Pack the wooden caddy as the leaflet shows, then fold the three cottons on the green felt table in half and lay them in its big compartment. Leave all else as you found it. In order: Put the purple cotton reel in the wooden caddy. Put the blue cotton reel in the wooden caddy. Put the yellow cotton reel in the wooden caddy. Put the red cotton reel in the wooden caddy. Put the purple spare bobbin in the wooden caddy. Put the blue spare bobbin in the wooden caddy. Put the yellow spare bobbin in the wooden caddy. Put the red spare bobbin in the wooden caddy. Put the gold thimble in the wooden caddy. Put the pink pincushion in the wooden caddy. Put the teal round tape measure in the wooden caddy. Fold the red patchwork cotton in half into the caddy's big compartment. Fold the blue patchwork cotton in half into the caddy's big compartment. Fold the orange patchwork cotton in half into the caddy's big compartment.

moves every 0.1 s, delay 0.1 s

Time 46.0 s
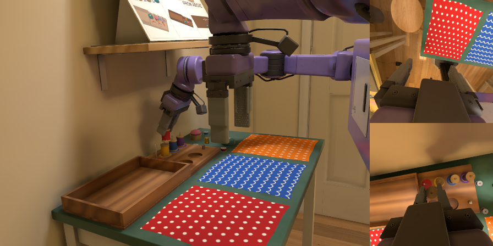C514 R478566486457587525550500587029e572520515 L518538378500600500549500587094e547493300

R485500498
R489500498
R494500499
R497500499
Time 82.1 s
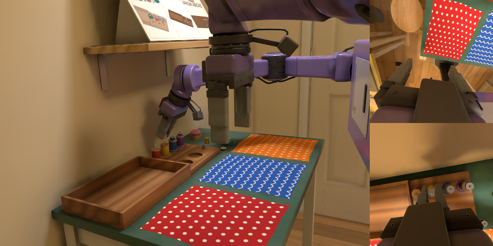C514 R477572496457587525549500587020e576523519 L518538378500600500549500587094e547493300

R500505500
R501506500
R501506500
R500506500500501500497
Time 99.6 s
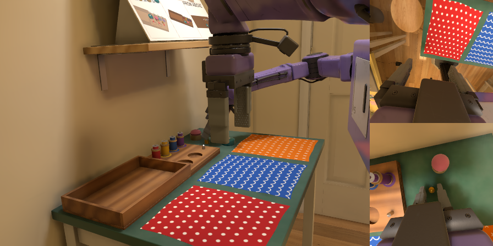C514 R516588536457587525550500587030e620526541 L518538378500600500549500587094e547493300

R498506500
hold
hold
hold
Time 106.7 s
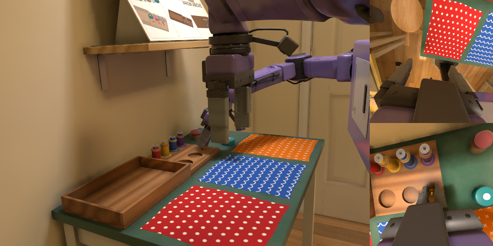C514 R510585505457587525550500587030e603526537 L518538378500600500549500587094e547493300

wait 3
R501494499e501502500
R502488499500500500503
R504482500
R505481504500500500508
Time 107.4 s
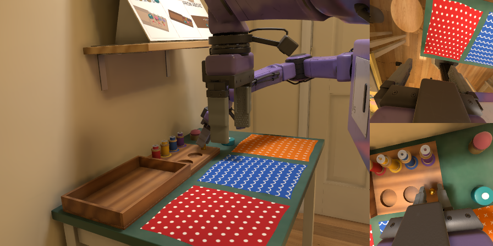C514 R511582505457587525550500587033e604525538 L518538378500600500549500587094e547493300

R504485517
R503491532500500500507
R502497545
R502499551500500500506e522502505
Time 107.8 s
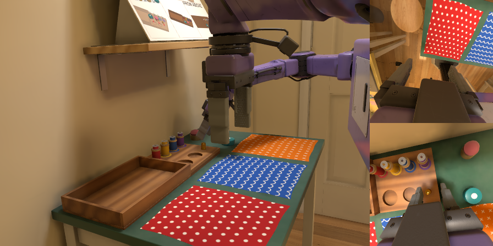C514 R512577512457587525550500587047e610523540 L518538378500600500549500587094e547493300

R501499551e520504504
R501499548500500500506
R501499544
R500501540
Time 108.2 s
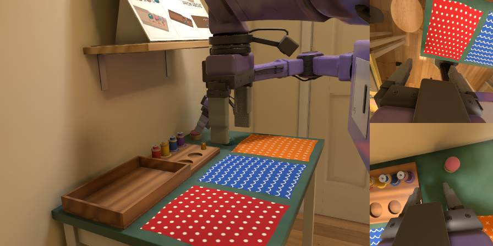C514 R512577531457587525550500587059e616524541 L518538378500600500550500587094e547493300

R498503535
R497506529
R496507523
R496507519
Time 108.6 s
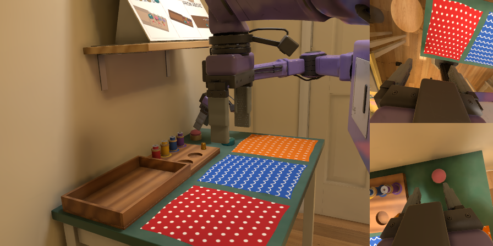C514 R511578543457587525550500587059e617525541 L518538378500600500549500587094e547493300

R497505514
R498503510
R499501506
hold
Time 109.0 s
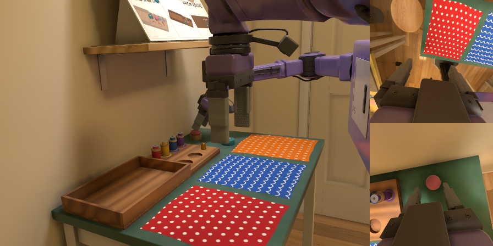C514 R510580548457587525550500587059e617525541 L518538378500600500549500587094e547493300

R500500501
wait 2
R498504502
R496508503
R493513505
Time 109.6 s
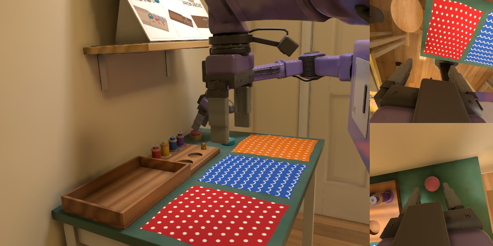C514 R509581549457587525550500587059e616525541 L518538378500600500549500587094e547493300

R491515506
R491515506
R493513505e493508498
R495509504
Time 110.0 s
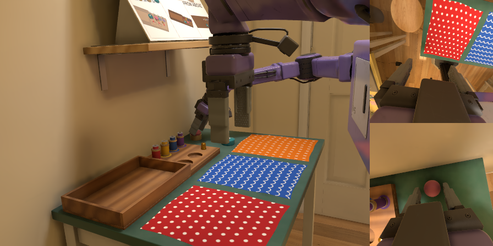C514 R506586551457587525550500587059e613527540 L518538378500600500549500587094e547493300

R497507503
R498504502
hold
R499500500
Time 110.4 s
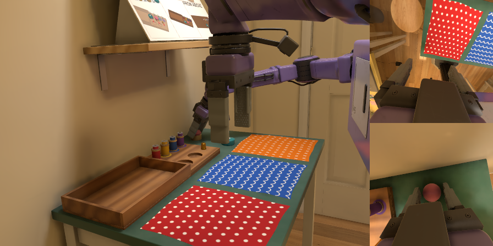C514 R505589552457587525550500587059e612528540 L518538378500600500549500587094e547493300

hold
R500500500500500500497
R500500500500500500497
R500500500500500500497
R500500500500500500497
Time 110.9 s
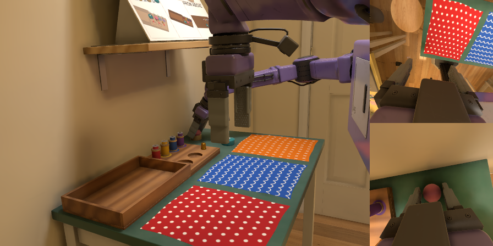C514 R505589552457587525550500587054e611528540 L518538378500600500549500587094e547493300

R500500500500500500497
R500500500500500500497
R500500500500500500497
R500500500500500500497
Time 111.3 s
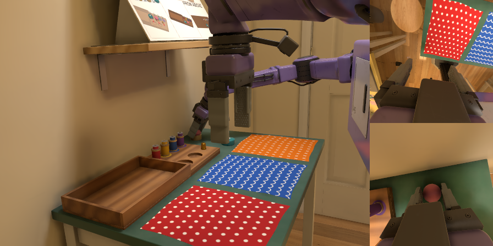C514 R505589552457587525550500587048e611528540 L518538378500600500549500587094e547493300

R500500500500500500497
R500500500500500500497
R500500500500500500497
R500500500500500500497
R500500500500500500497
R500500500500500500497
R500500500500500500497
R500500500500500500497
R500500500500500500497
R500500500500500500497
R500497500500500500497
R501492499500500500497
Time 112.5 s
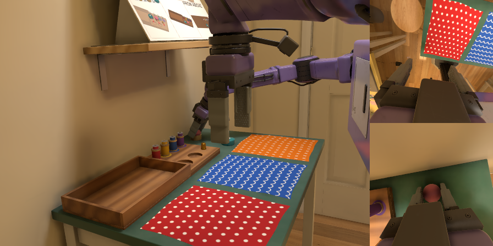C514 R505589552457587525550500587045e611528540 L518538378500600500549500587094e547493300

R501485498500500500497
R502480495500500500497
R504478489500500500497
R506479479500500500497
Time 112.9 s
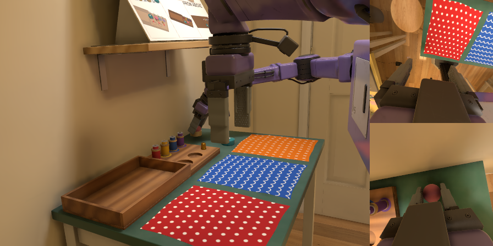C514 R505582550457587525550500587045e613526540 L518538378500600500549500587094e547493300

R508483469500500500497
R510486459500500500497
R511489455
R511490452e500499499
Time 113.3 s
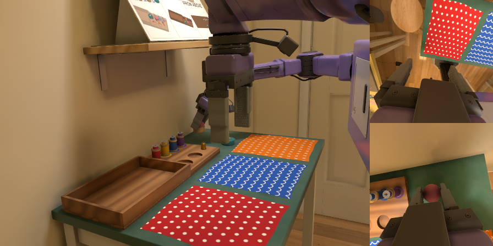C514 R509577537457586525550500587045e615524541 L518538378500600500549500587094e547493300

R507491452
R500494451
R493496452
R488499452
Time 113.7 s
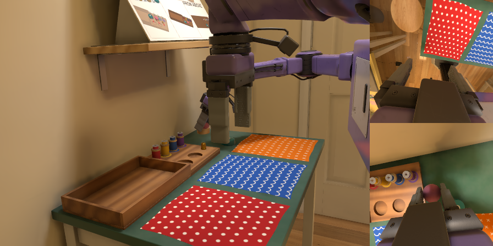C514 R510574520457587525550500587045e611523540 L518538378500600500549500587094e547493300

R486500454e468500491
R486500456500500500497e468501489
R487500460500500500497e469501488
R488501464500500500497
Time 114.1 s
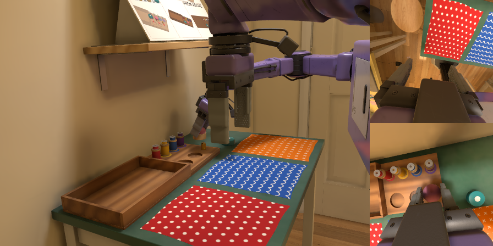C514 R506574503457587525550499587045e599523536 L518538378500600500549500587094e547493300

R489505470500500500497
R491509476500499501497
R494513483499499501497
R496514489499500500497
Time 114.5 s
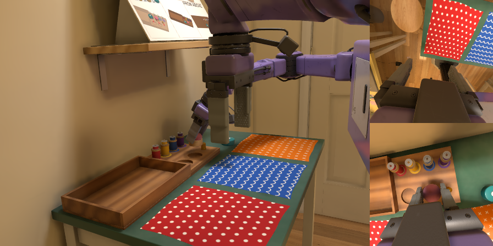C514 R502577494456586525549500587045e592523532 L518538378500600500549500587094e547493300

R498513494500500500497
R499510496500500500497
R500507498500500500497
R500504499500500500497
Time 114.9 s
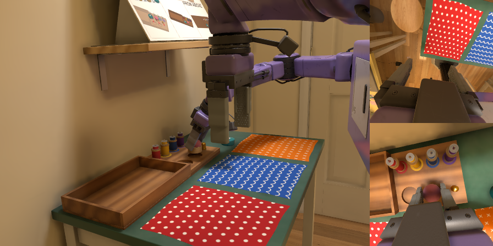C514 R502581492457587525550500587045e590524531 L518538378500600500550500587094e547493300

R500503500
R500502500500500500497
R500501500500500500497
hold
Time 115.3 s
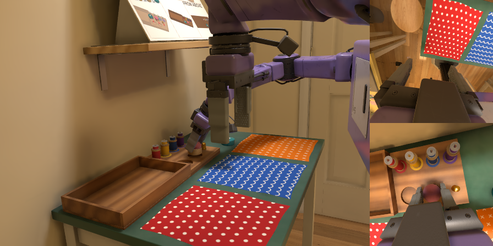C514 R502582492457587525550500587045e590524531 L518538378500600500549500587094e547493300

R500500500
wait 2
R500501500500500500497
R500501500500500500497e500503500
R500502500500500500497e500504500
R500502500500500500497e500503500
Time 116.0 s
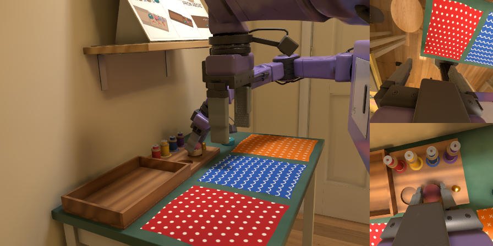C514 R502583492457587525550500587045e590525531 L518538378500600500549500587094e547493300

R501503500500500500497e499503499
R501503500500500500497
R500504500500500500497
R500505500500500500497
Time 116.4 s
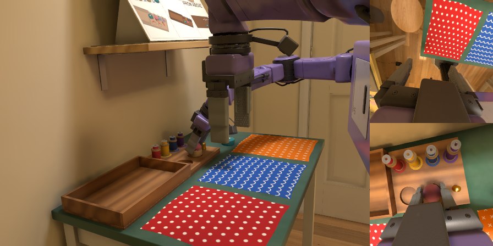C514 R502584492457587525550500587045e590526531 L518538378500600500549500587094e547493300

R500505500500500500497
R500505500500500500497
R500503500500500500497
R500502500500500500497
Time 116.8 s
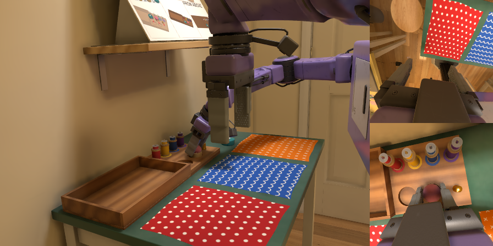C514 R502586492457587525550500587045e590527531 L518538378500600500549500587094e547493300

R500501500500500500497
hold
R500501500
R500500500500500500497
R500500500500500500497
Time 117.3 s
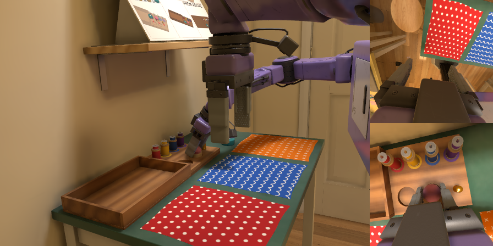C514 R502586492457587525550500587045e590527531 L518538378500600500549500587094e547493300

hold
hold
R500500500500500500512
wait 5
R503495498
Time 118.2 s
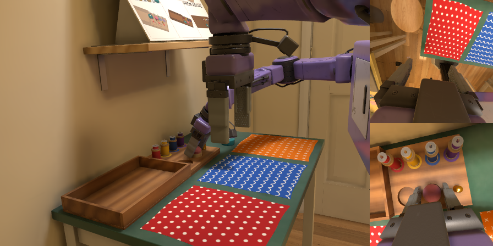C514 R502586492457587525550500587057e590527531 L518538378500600500549500587094e547493300

R505489497
R508481496
R511477497
R517480505e515492509
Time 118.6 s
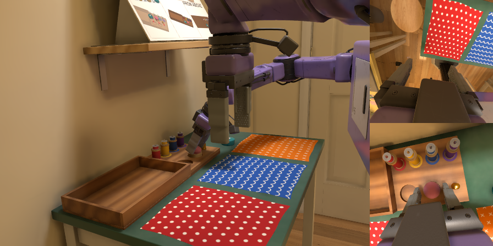C514 R504580491457587525550500587057e591524531 L518538378500600500549500587094e547493300

R522485516500500500504e526496514
R528492529e538500517
R532497537e546501518
R534499540e551501516
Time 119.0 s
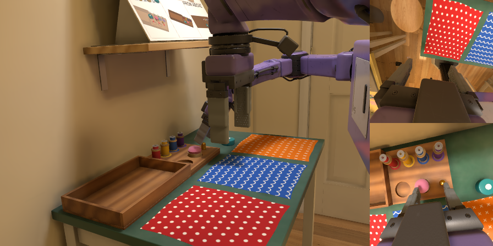C514 R514576499457587525550500587061e603523537 L518538378500600500550500587094e547493300

R533499540500500500504e551500513
R532499539e550501508
R531500537
R528501534
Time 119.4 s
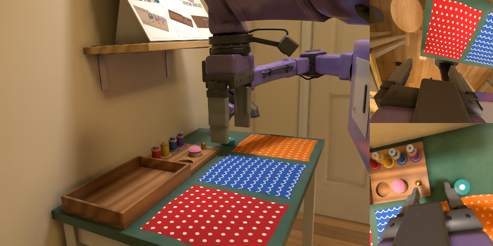C514 R525576514456586525549500587065e622523542 L518538378500600500549500587094e547493300

R525504530
R520507526
R517511522
R513511518
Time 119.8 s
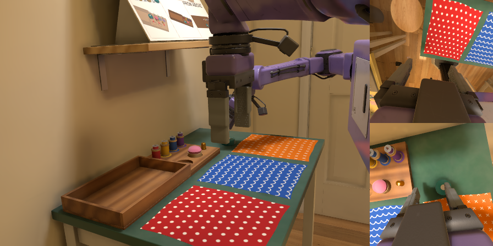C514 R533578524456586525549500587065e635524542 L518538378500600500549500587094e547493300

R511511515
R508508511
R506506508
R503503504
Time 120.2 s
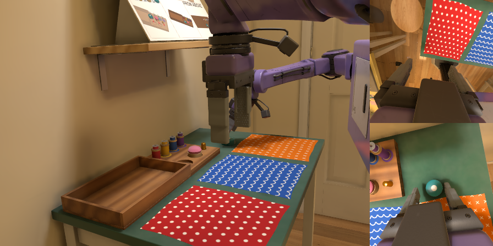C514 R536582529456586525549500587065e639524541 L518538378500600500549500587094e547493300

R502502502
hold
hold
hold
R499504501
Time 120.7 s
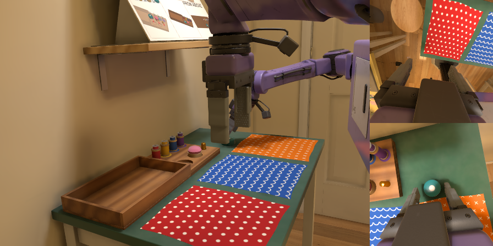C514 R537582530457587525550500587065e640524541 L518538378500600500549500587094e547493300

R497509503
R495514504
R494515504
R495513503
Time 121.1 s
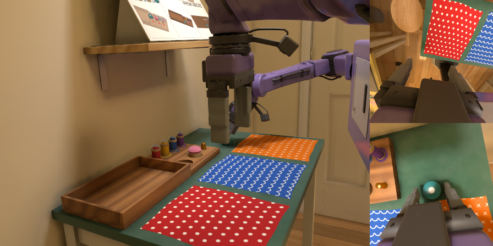C514 R535586531457587525550500587065e638525541 L518538378500600500549500587094e547493300

R497509502
R499505501
hold
R500501500
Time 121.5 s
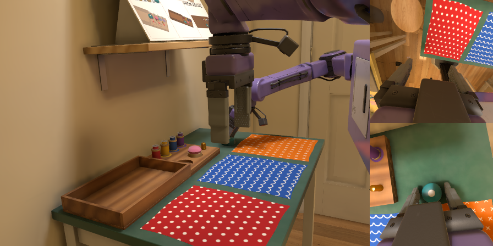C514 R534589531457587525550500587065e637525542 L518538378500600500549500587094e547493300

hold
R500500500500500500496
hold
R500500500500500500496
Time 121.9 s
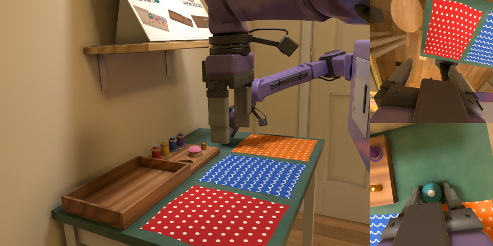C514 R534589531457587525550500587061e637525542 L518538378500600500549500587094e547493300

hold
R500500500500500500496
hold
R500500500500500500496
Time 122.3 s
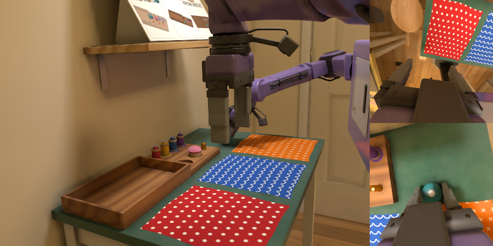C514 R534589531457587525550500587053e637525542 L518538378500600500549500587094e547493300

hold
R500500500500500500496
hold
R500500500500500500496
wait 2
R500494500
R500488499
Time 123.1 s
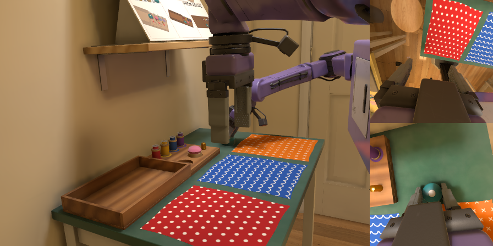C514 R534589531457587525550500587050e637525542 L518538378500600500549500587094e547493300

R499480498
R497476497
R492473491
R486475484
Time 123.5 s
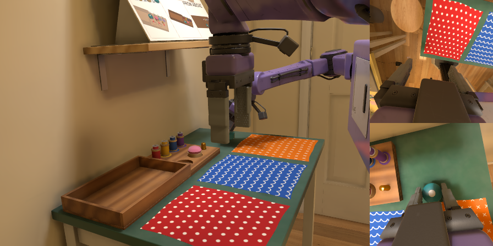C514 R533581530456587525550500587050e637524542 L518538378500600500549500587094e547493300

R478479474
R472484467e459499502
R468487463e454499500
R468490461e452498496
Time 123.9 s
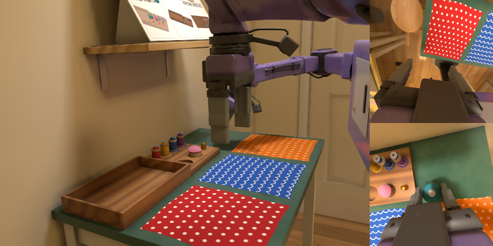C514 R524574519457587525550500587050e623523542 L518538378500600500549500587094e547493300

R468493460e450498493
R469497459
R469499459
R469499459
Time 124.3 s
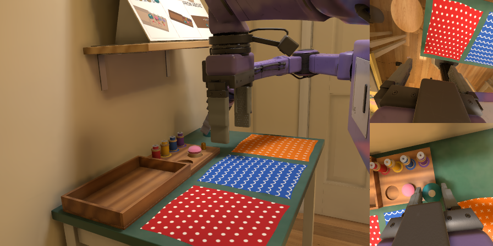C514 R513572504457587525550500587050e605522538 L518538378500600500549500587094e547493300

R469499459e454496481
R470499459e455499478
R471498461e458499476
R473499463e463499476
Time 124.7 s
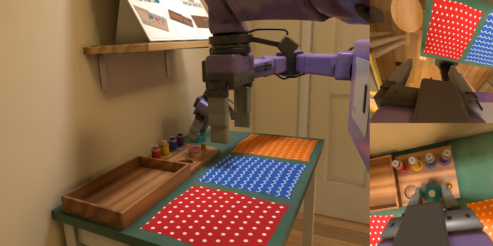C514 R502572489457587525550500587050e589520530 L518538378500600500549500587094e547493300

R476502468e468501477
R480505473
R485511481
R490517488
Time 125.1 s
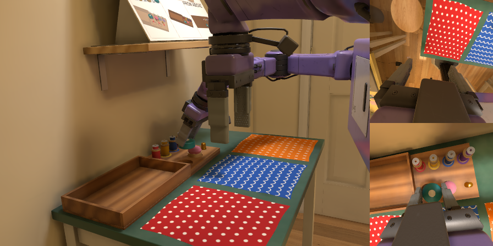C514 R494574478457587525550500587050e579521522 L518538378500600500549500587094e547493300

R495518493
R497517497
R499514498
R500511499
